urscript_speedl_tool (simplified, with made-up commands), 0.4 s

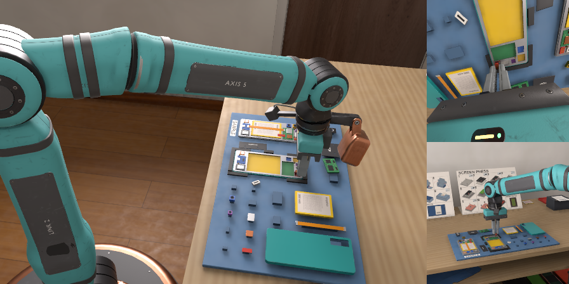R 215 630 671, 0 100 0, 15 0 99, 7. Camera 666, 1 64 77, 100 -2 0

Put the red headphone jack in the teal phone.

speedl(in_tool([0.000, -0.002, 0.020, 0.00, 0.00, 0.00]), a=5)
rq_move(241)
